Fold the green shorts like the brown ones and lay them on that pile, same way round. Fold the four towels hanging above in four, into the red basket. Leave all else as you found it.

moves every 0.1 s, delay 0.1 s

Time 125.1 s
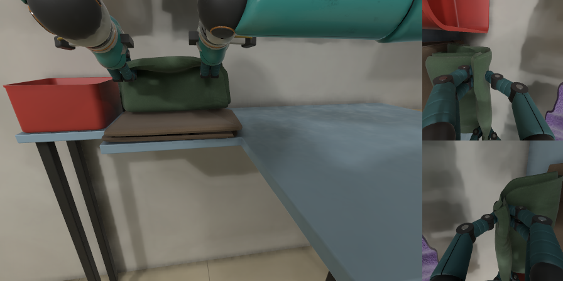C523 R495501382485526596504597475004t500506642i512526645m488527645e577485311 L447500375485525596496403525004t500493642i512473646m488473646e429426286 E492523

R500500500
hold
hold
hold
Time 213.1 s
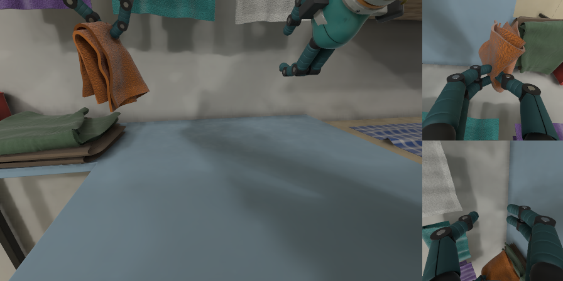C523 R534496349485534593506594466050t500466645i512533646m488533647e589531274 L452487347493591541401500484003t500512644i512491646m488493646e404467282 E492523

L484496496502501500500e483492489
L485497497502501500500
L487499498502500501500
L493497499
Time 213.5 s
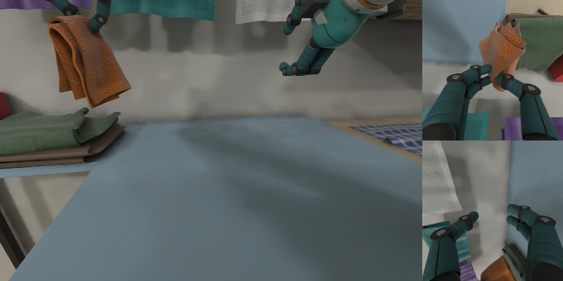C523 R534496349485534593506594466050t500466645i512533646m488533647e589531274 L445486346493590544401500484003t500512644i512491646m488493646e396463277 E492523

hold
hold
hold
hold
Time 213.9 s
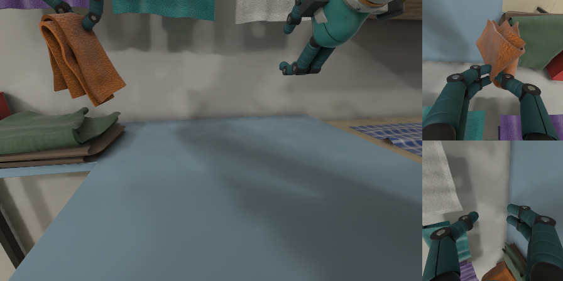C523 R534495349485534593506594467050t500466645i512533646m488533647e589531274 L443485345492589545401499484003t500512644i512491645m488493646e395463276 E492523

Re503497500
R499499501e517486505
Re529475510
R500499500e533470512 L500501500
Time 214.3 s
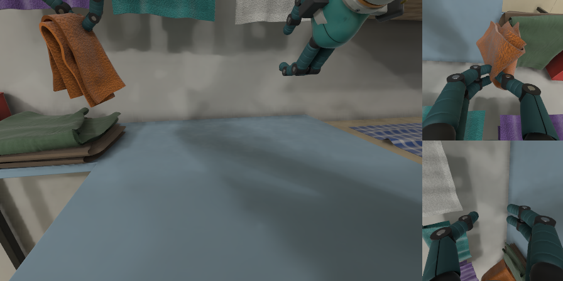C523 R533496349485534593506594467050t500466645i512533646m488533647e592528275 L443485345492589545401499484003t500512644i512491645m488493646e395463276 E492523

R500499500500500501500e531467511
Re528465511
R500499500500500500500e525463510
Re522462509
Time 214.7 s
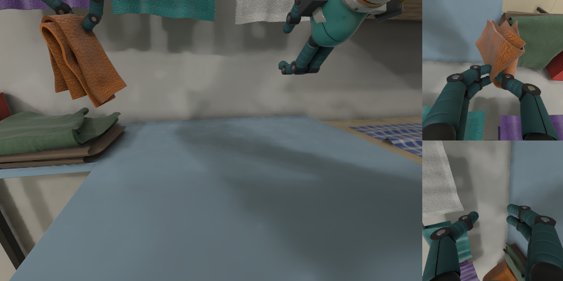C523 R533496349485534593505594466050t500466645i512533646m488533647e608510281 L443485345492589545401499484003t500512644i512491645m488493646e395463276 E492523

R499498500e518462508
R499499500500500500500e515462508
Re513461508
Re510467506
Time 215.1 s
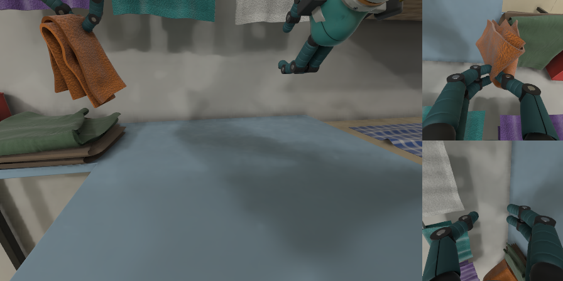C523 R533496349485534593505594467050t500466645i512533646m488533647e615494285 L443485345492589545401499484003t500512644i512491645m488493646e395463276 E492523

hold
hold
hold
hold
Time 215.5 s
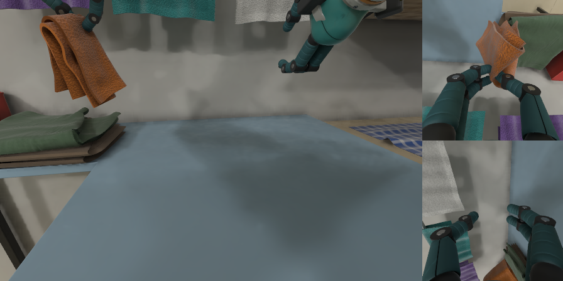C523 R534496349485534593505594466050t500466645i512533646m488533647e616489286 L443485345492589545401499484003t500512644i512491645m488493646e395463276 E492523

hold
hold
hold
hold
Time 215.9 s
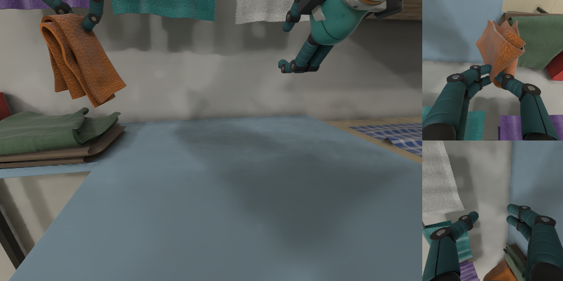C523 R534496349485534593506594466050t500466645i512533646m488533647e616489286 L443485345492589545401499484003t500512644i512491645m488493646e395463276 E492523

hold
hold
hold
hold
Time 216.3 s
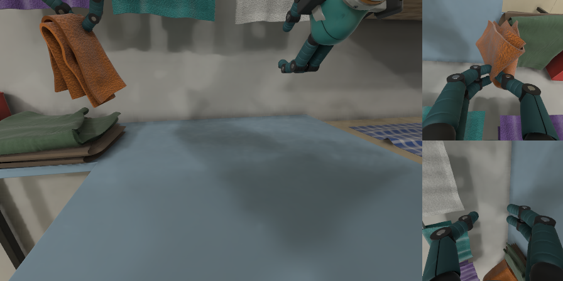C523 R534496349485534593506594466050t500466645i512533646m488533647e616489286 L443485345492589545401499484003t500512644i512491645m488493646e395463276 E492523

B500502500
B500506500
B500510500
B500514500
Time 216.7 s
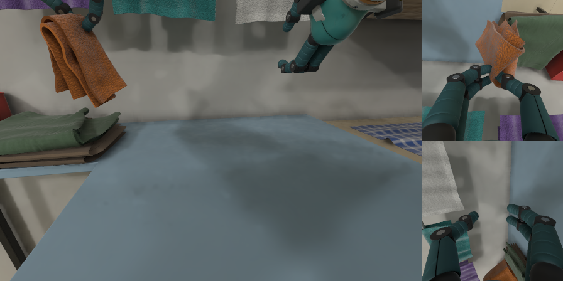C523 R533496349485534593505594466050t500466645i512533646m488533647e615489286 L443485345492589545401499484003t500512644i512491645m488493646e394463276 E491523

B500518500
B500522500
B500525500
B500528500
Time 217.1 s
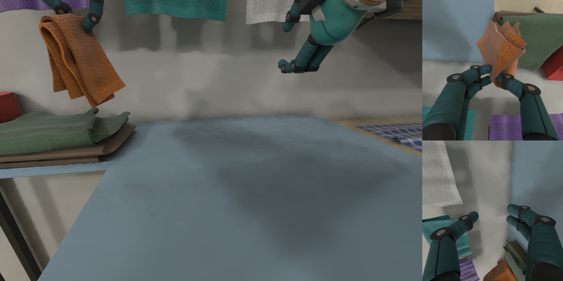C523 R533496349485534593505594466050t500466645i512533646m488533647e615489286 L443485345492589545401499484003t500512644i512491645m488493646e395463276 E491523

B500531500
B500533500
B500535500
B500536500
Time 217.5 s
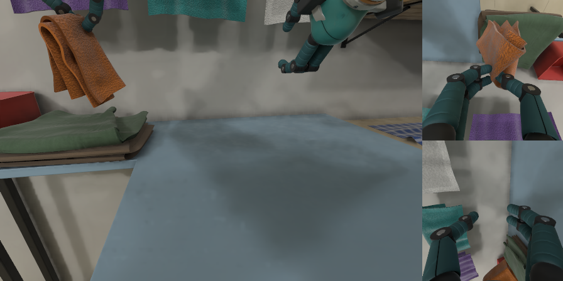C523 R534496349485534593506594466050t500466645i512533646m488533647e614489285 L443485345492589545401499484003t500512644i512491645m488493646e393463276 E492523

B499537500
B499538500
B500538500
B500537500
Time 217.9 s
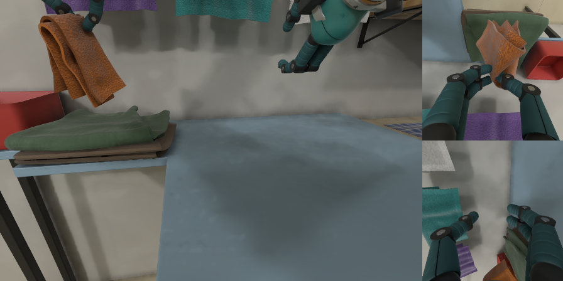C523 R534496349485534593505594466050t500466645i512533646m488533647e615489286 L443485345492589545401499484003t500512644i512491645m488493646e395463276 E492523

B500537501
B500536500
B500534500
B500532500
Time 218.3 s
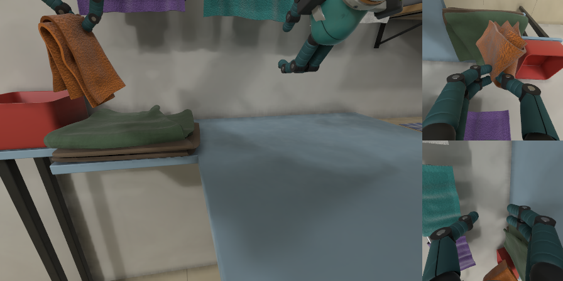C523 R534496349485534593506594466050t500466645i512533646m488533647e616489286 L443485345492589545401499484003t500512644i512491645m488493646e395463276 E492523

B500529500
B500526500
B500523500
B500520500
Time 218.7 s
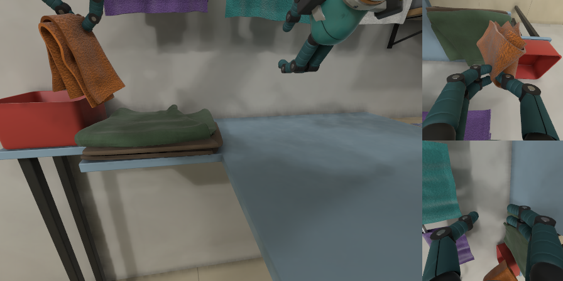C523 R534496349485534593506594466050t500466645i512533646m488533647e616489286 L443485345492589545401499484003t500512644i512491645m488493646e395463276 E492523

B500516500
B500512500
B500508500
hold
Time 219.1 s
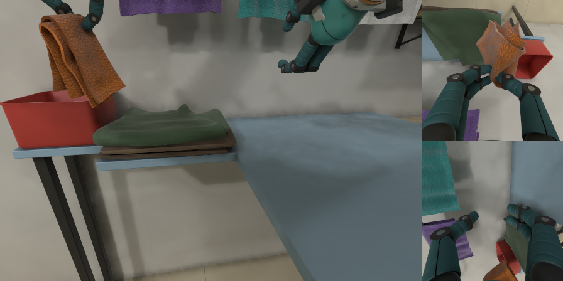C523 R534496349485534593506594466050t500466645i512533646m488533647e616489286 L443485345492589545401499484003t500512644i512491645m488493646e395463276 E492523

B501502500
B505506500
B510513500
B515519500
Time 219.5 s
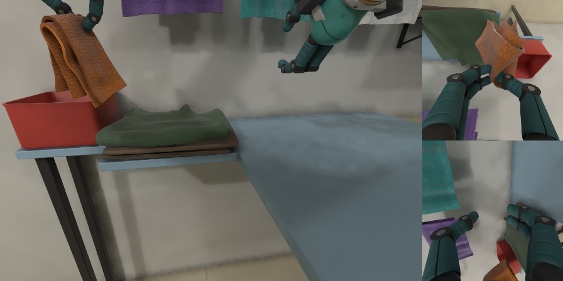C523 R533496349485534593505594466050t500466645i512533646m488533647e614489287 L443485345492589545401499484003t500512644i512491645m488493646e393463277 E491523

B519524500
B522528500
B524531500
B526534500
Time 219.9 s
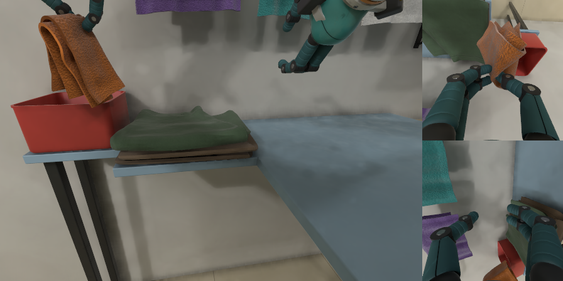C523 R534496349485534593505594466050t500466645i512533646m488533647e614489287 L443485345492589545401499484003t500512644i512491645m488493646e393463277 E492523

B528535500
B528535500
B527535500
B526533500
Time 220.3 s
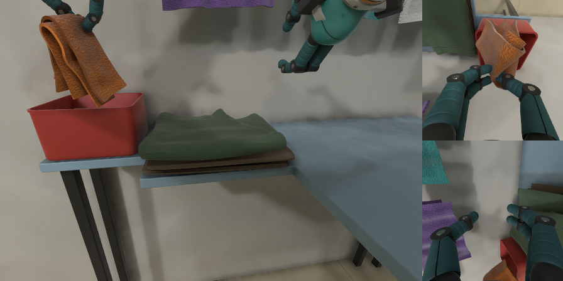C523 R534496349485534593506594466050t500466645i512533646m488533647e616489286 L443485345492589545401499484003t500512644i512491645m488493646e395463276 E492523

R500499499501500500500 B524529500
B520525500
B517521499
B513516499
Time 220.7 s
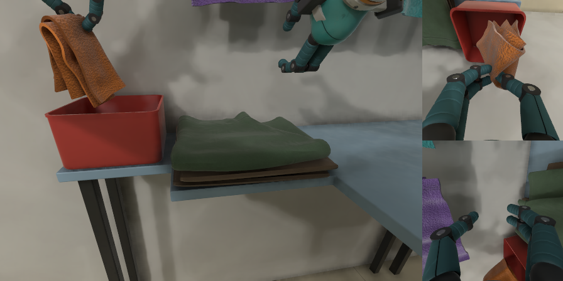C523 R534496349485534593506594467050t500466645i512533646m488533647e615489286 L443485345492589545401499484003t500512644i512491645m488493646e394463277 E492523

B508511500
hold
hold
hold
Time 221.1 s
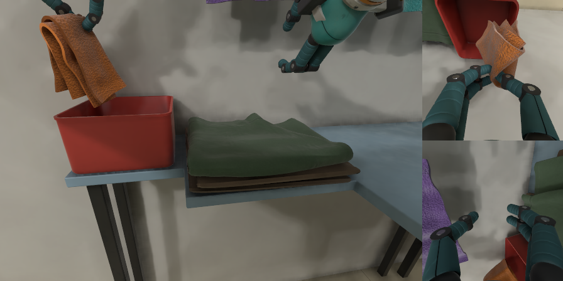C523 R534496349485534593506594467050t500466645i512533646m488533647e616489285 L443485345492589545401500484003t500512644i512491645m488493646e395463276 E492523

hold
hold
hold
R500500500
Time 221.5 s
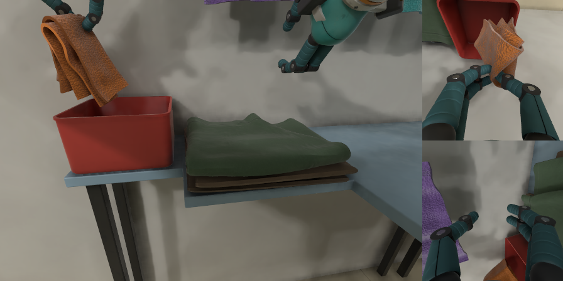C523 R534496349485534593506594467050t500466645i512533646m488533647e616489285 L443485345492589545401499484003t500512644i512491645m488493646e395463276 E492523

hold
hold
hold
hold
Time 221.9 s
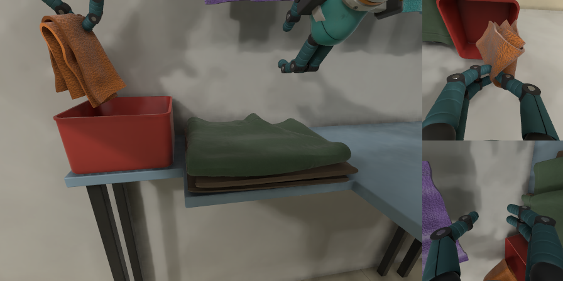C523 R533496349485534593506594467050t500466645i512533646m488533647e616489286 L443485345492589545401499484003t500512644i512491645m488493646e395463276 E492523

hold
hold
hold
hold
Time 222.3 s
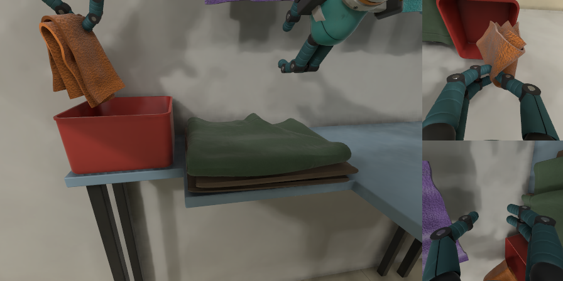C523 R533496349485534593506594467050t500466645i512533646m488533647e616489286 L443485345492589545401499484003t500512644i512491645m488493646e395463276 E492523

hold
hold
hold
hold
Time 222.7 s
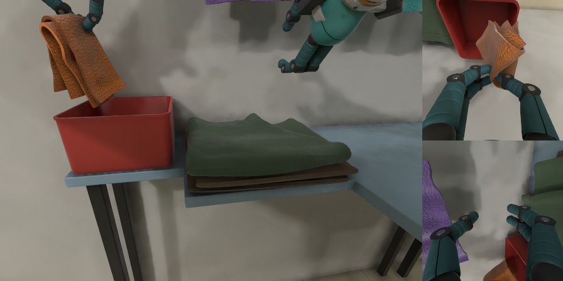C523 R533496349485534593506594467050t500466645i512533646m488533647e616489286 L443485345492589545401499484003t500512644i512491645m488493646e395463276 E492523

hold
hold
hold
hold
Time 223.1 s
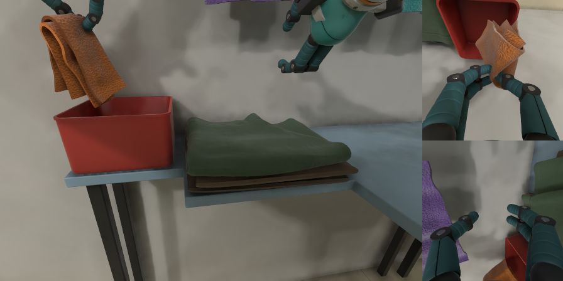C523 R533496349485534593506594467050t500466645i512533646m488533647e616489286 L443485345492589545401499484003t500512644i512491645m488493646e395463276 E492523

hold
hold
hold
hold
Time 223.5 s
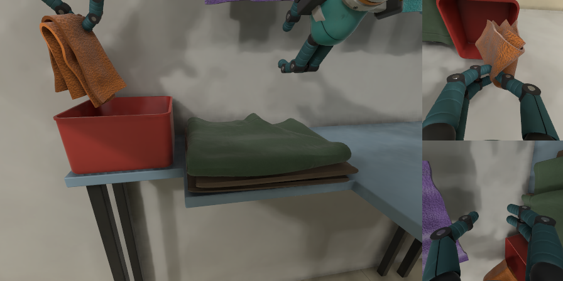C523 R533496349485534593506594467050t500466645i512533646m488533647e616489286 L443485345492589545401499484003t500512644i512491645m488493646e395463276 E492523

hold
hold
hold
hold
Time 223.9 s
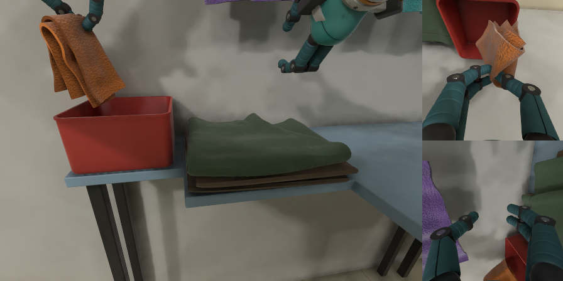C523 R533496349485534593506594467050t500466645i512533646m488533647e616489286 L443485345492589545401499484003t500512644i512491645m488493646e395463276 E492523

hold
hold
L494500500
L488500499
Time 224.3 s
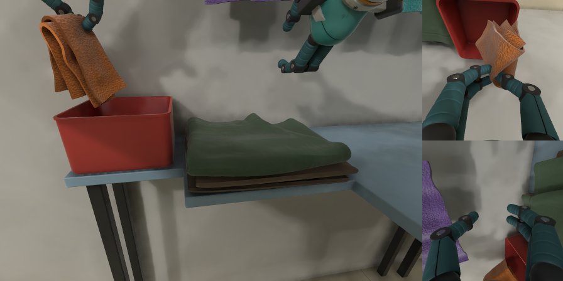C523 R533496349485534593506594467050t500466645i512533646m488533647e616489286 L443485345492589545401499484003t500512644i512491645m488493646e395463276 E492523

L485500499
L485500499
L483500500
L483500500
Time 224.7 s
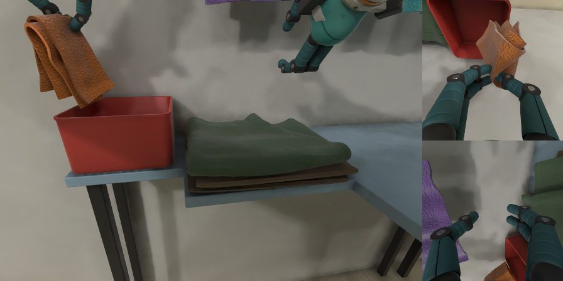C523 R533496349485534593506594467050t500466645i512533646m488533647e616489286 L437485345492589545401499484003t500512644i512491645m488493646e391463273 E492523

L482501499
L482501499
L481501500
L482502501
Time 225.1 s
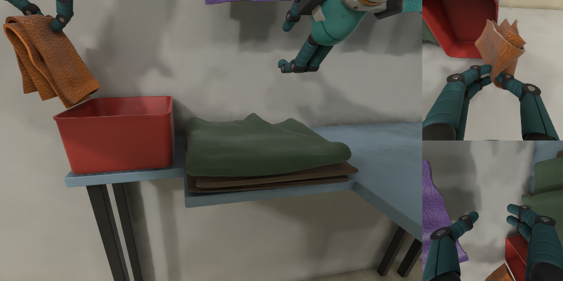C523 R533496349485534593506594467050t500466645i512533646m488533647e616489286 L430486344492589545401499484003t500512644i512491645m488493646e387463269 E492523

L482502501
L483502500
L483503500
L485505501
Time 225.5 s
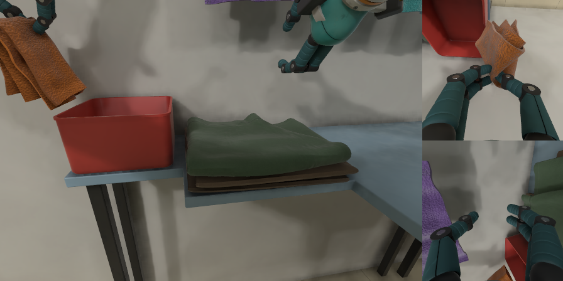C523 R533496349485534593506594467050t500466645i512533646m488533647e616489286 L421487344492589544401500484003t500512644i512491645m488493646e383464265 E492523

L485509502499499500500
L486515503497499499500
L489520503496500499500
L494522503496500500500
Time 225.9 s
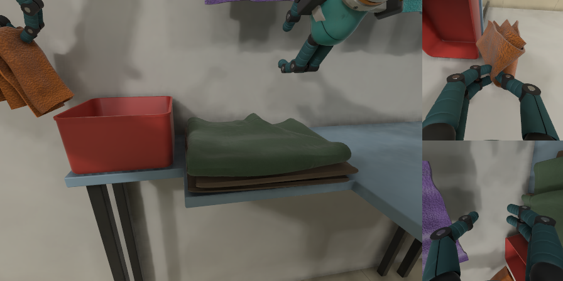C523 R533496349485534593506594467050t500466645i512533646m488533647e616489286 L415491345493591542401500483003t500512644i512491645m488493646e381466263 E492523

L501523503496500502500
L508522503495500503500
L512520503495500503500
L515517503496500503500
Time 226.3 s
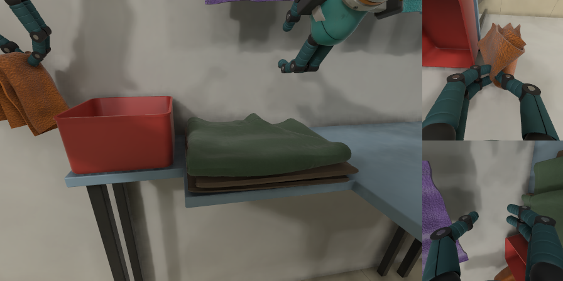C523 R533496349485534593506594467050t500466645i512533646m488533647e616489286 L416501346491593535401496483003t500512644i512491645m488493646e384470267 E492523

L517514503496500502500
L518511504497500501500
L520509504497500501500
L521509503497500501500
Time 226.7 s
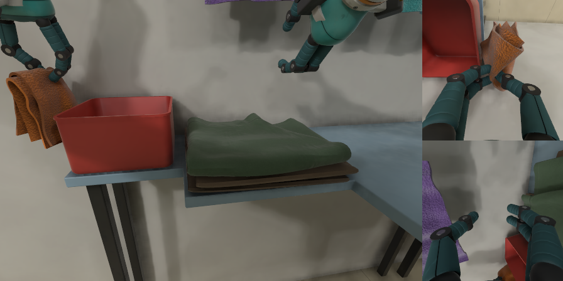C523 R533496349485534593506594467050t500466645i512533646m488533647e616489286 L423507348488595530402493484003t500512644i512491645m488493646e390472272 E492523

L521509503497500501500
L520509503497500501500
L518509503497500500500
L516510503497500500500
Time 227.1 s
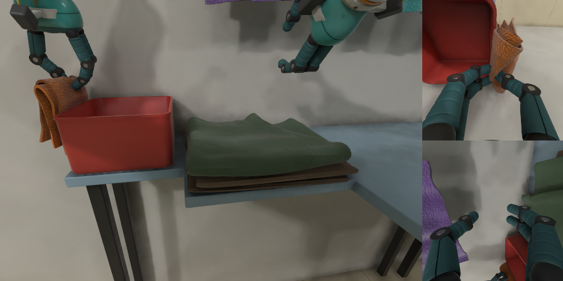C523 R533496349485534593506594467050t500466645i512533646m488533647e616489286 L431511349487596526402491484003t500512645i512491645m488493646e395473276 E492523

L515510502497500500500
L514511502498500500500
L513511502498500500500e511501507
L511510502497500500500
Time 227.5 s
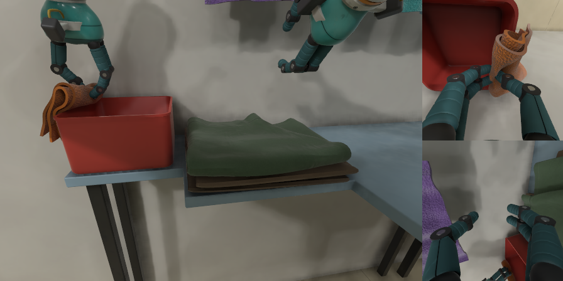C523 R533496349485534593506594467050t500466645i512533646m488533647e616489286 L438516351487597522402491484003t500512644i512491645m488493646e402475281 E492523

L510509502497500500500
L509510501
L508509501498499500500
L507508501
